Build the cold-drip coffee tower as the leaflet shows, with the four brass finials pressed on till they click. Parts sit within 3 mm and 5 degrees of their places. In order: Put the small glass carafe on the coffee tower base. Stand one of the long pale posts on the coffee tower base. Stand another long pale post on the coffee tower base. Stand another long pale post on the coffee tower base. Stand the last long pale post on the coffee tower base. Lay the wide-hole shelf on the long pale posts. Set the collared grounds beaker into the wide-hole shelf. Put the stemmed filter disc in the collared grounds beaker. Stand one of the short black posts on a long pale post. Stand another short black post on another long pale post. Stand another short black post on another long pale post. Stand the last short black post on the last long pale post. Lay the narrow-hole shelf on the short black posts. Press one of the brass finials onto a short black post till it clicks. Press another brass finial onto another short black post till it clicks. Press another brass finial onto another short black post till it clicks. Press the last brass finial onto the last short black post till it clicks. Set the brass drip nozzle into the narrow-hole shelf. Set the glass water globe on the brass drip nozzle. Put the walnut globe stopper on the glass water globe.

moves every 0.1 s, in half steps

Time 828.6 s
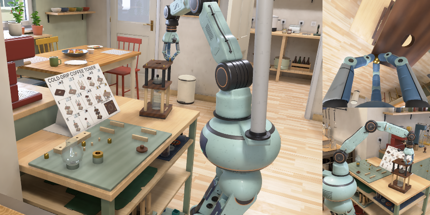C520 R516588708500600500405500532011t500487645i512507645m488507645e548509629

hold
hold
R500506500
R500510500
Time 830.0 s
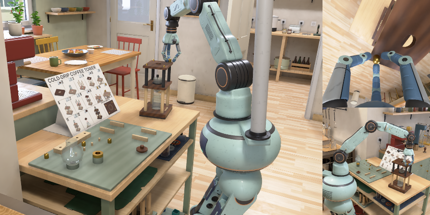C520 R516590708500600500405500532030t500477646i520512646m480512646e548509629

Rt500497501i503502501
R500488500
R500468500
R492458484500498500500
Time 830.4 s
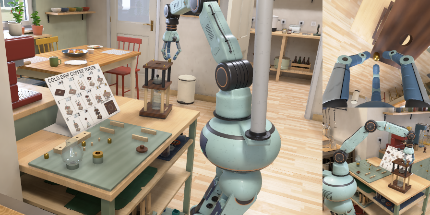C520 R516586708500600500405500532034t500475647i522513647m478512647e549509629

R476460455500492500500
R463474430500486500500
R455490413500484500500
R450502407500484500500
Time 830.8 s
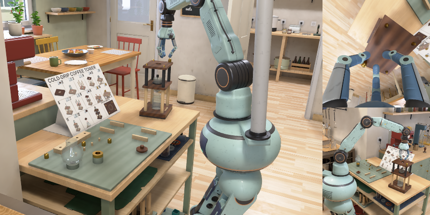C520 R508581692500600500402500522034t500475647i522513647m478512647e548501618

R448508405500482500500
R450510407499482498500
R451510406497484500500
R450512404498484501500
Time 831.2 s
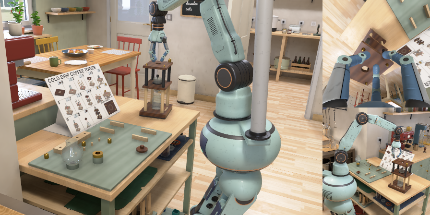C520 R497583671500600500400500509034t500475647i522513647m478512647e546495606

R450514407498484501500
R450520407498482501500
R451526408498482501500
R452532410498484501500
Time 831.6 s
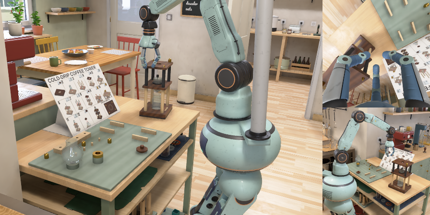C520 R486588651500600500400500496034t500475647i522513647m478512647e545492596

R453536412498484501500
R455542413500484500500
R456550417499486498500
R457556422497486500500
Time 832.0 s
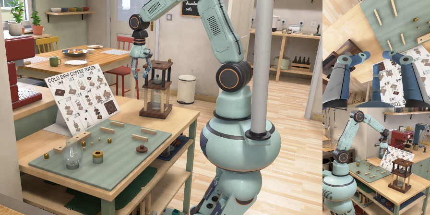C520 R476598632501600500401501485034t500475647i522513647m478512647e541493591

R458560423498486501500
R460562426500486503500
R461566424498486501500
R462570428498486501500
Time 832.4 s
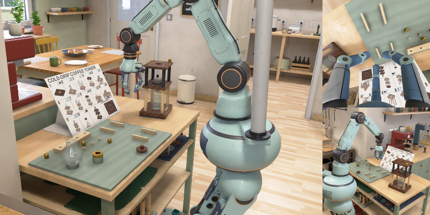C520 R467613615501600500403501474034t500475647i522513647m478512647e533497588

R461572431498488501500
R463572430498488501500
R464572431498488501500
R463572430498486501500
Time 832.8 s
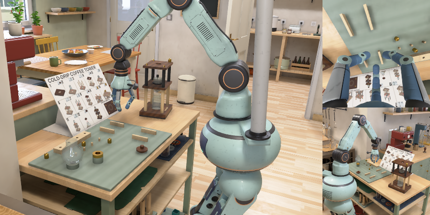C520 R459629600501600500406501466034t500475647i522513647m478512647e521504585

R463572432498486501500
R465568435501488502500
R466564440501490502500
R472556450498492501500
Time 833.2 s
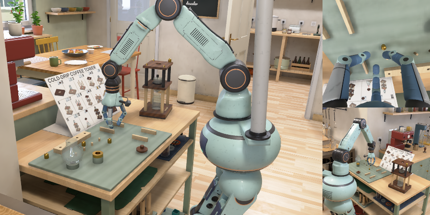C520 R452643586501600501410501457034t500475647i522513647m478512647e509514580

R481548464498494501500
R489538478498496501500
R495526491
R499516498
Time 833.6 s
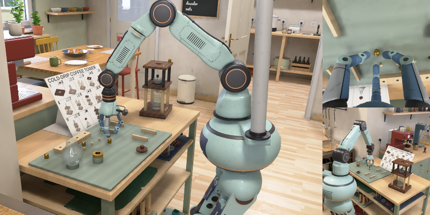C520 R450651582501600500411501455034t500475647i522513647m478512647e504520578

R500508500
hold
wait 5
R500502500
hold
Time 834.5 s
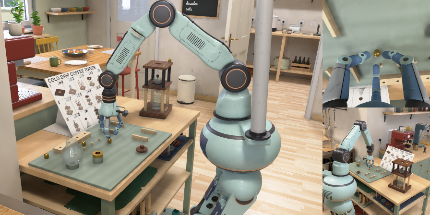C520 R450651582500600500411500455034t500475647i522513647m478512647e504520578

hold
hold
R499514498
R499526498
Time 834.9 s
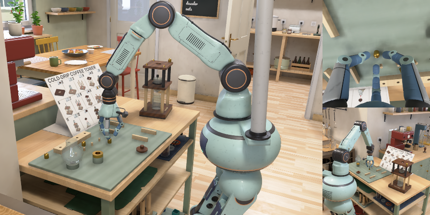C520 R450654582500600500411500455034t500475647i522513647m478512647e503521578

R499534498
R499532498
R500524500
R500516500
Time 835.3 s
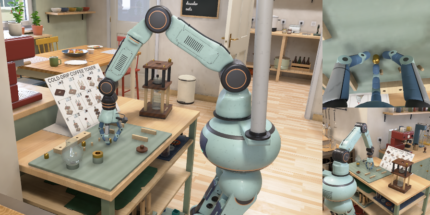C520 R449660582500600500411500455034t500475647i522513647m478512647e500526578

hold
hold
R501496502
R501490502m501501500
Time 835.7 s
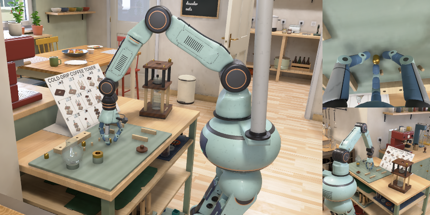C520 R450659582500600500411500455034t500475647i522513647m478512647e500526578

R500490500
hold
hold
hold
Rt500512500i489494500m510494500
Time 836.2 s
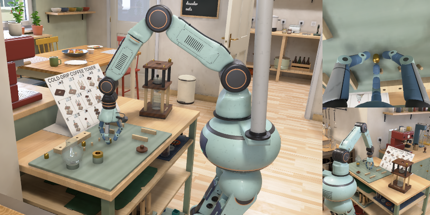C520 R450658582500600500411500455033t500476647i522513647m479513647e500525578

hold
Rt500509500i492495499
Rt500507497i489494495m510494495
Rt500515491i480488487m520488487
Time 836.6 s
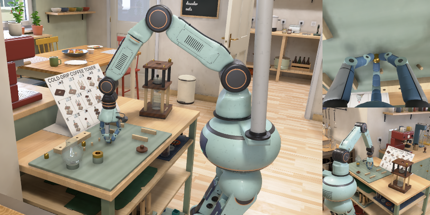C520 R450658582500600500411500455013t500486647i513507647m487508647e500525578

Rt500521487i474485481m526485481
R501490502t500519489i475486482m524486483
R501470502t500519489i474485481m526485481
R506448516500502500500t500520488i473485480m527484480
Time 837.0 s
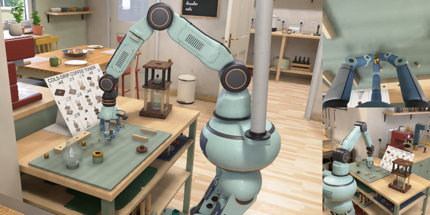C520 R450654582500600500410500455011t500487645i512507646m488508646e502523578

R513432538500508500500i472485479
R518424557500512500500
R520420566500512500500
R523420569502512499500
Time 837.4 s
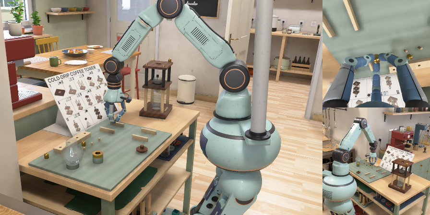C520 R454637595500600500407499463011t500488645i512507646m488508646e511512583

R523422566502514499500
R522420568500514500500
R523420569500514500500
R524422571500514497500
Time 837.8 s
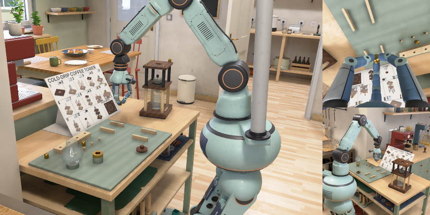C520 R459620610499600500404499473011t500487645i512507646m488508646e522503587

R524426573500514497500
R524430573502516499500
R525430578502516499500
R526434579502516499500
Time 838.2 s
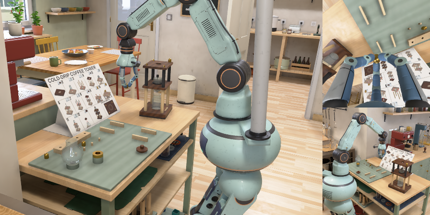C520 R464604626500600500401500484011t500488645i512507646m488508646e531498591

R526438582500516500500
R529442585500518500500
R528446588502518499500
R530450590502518499500
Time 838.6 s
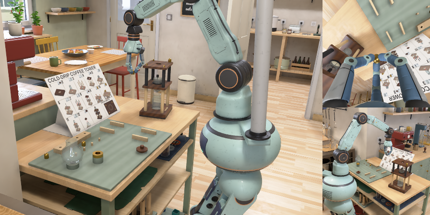C520 R470592645500600500400500497011t500488645i512507646m488508646e536497596

R529454592502518499500
R530462594500518500500
R532468596500520500500
R530474597502520499500
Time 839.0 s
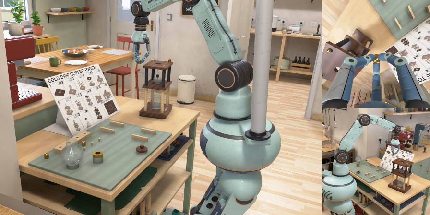C520 R477583666500600499401500512011t500488645i512507646m488508646e537499605

R531480598502520499500
R533488600502520499500
R534492601502520499500
R532496603500520500500
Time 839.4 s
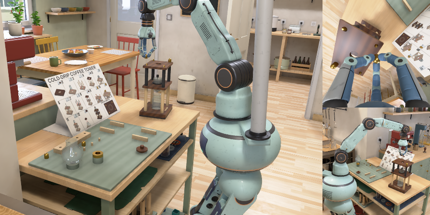C520 R484580688500600499404500527011t500488645i512507646m488508646e536506617

R532498603501520502500
R532498596503518500500
R530498590502518499500
R523504572500514500500
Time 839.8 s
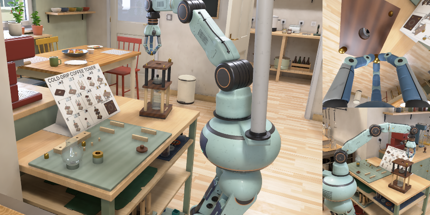C520 R491580708500600499408500540011t500488645i512507646m488508646e536519633

R518516553501510502500
R510520531503506500500
R505520512
R500514500
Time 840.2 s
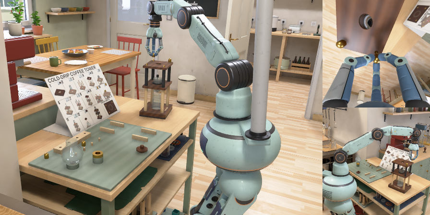C520 R493584714500600500410500543011t500488645i512507646m488508646e536526639

R499508498
hold
hold
hold
hold
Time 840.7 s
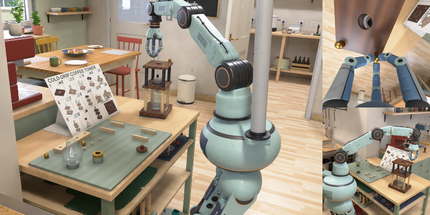C520 R493585714500600500410500543011t500488645i512507646m488508646e536526639

R502510499i472486480m527484479
R502520499
R502526499
R500528500
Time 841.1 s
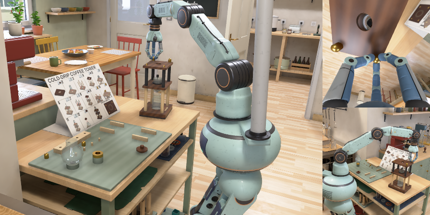C520 R493589714500600500410500543011t500488645i512507646m488507646e536525638

R500526500
R500528500i471486479
R498528501t500521487i470485478m528483478
Rt500522486i471483477m529483477
Rt500523485i470482475m530482476
hold
R498522501
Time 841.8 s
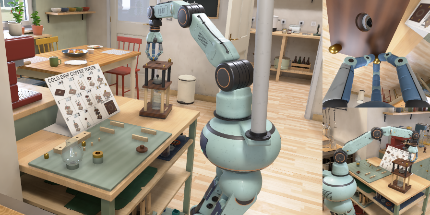C520 R493590714499600501410499543011t500488645i512507645m488507645e536525638

R498512501
R498502501
R498496501
R500494500
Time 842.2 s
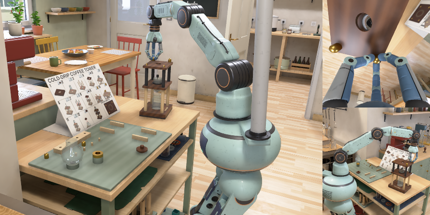C520 R493589714500600500410500543011t500488645i512506645m488507645e536525638

R500492500
hold
R500496500
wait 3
R500504500
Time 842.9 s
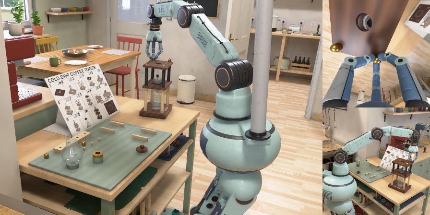C520 R493589714500600500410500543011t500488645i512506645m488507645e536525638

R500510500
R500508500
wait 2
Rt500513494i483491490m517490490
Rt500499500i499500500m501500500
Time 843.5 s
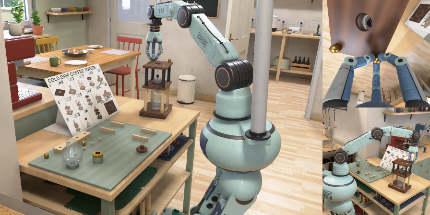C520 R493590714500600500410500543011t500487645i512506645m488507645e536525638

Rt500498500i502501500m498501500
Rt500496500i503502500m497502500
Rt500492500i507504500m493504500
Rt500490500i508505500m492504500
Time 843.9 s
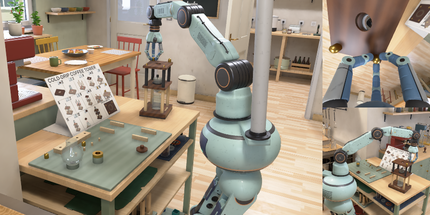C520 R493590714500600500410500543021t500482646i516509646m484509646e536525638

Rt500493501i506504501m494503501
hold
R500490500
R500470500
